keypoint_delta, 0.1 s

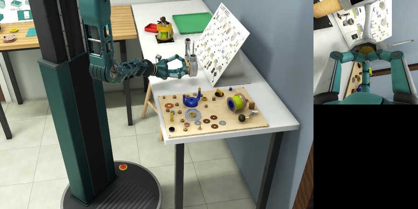R 116 791 1428, 99 0 14, 10 -71 -69, 5, tips 0 -8 136, 12 7 136, -8 5 136. Base. Camera 883, -2 57 82, 100 3 0

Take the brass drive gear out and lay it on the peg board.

R499500500499497497499503503t500513489i480489481m519490480 B500500500
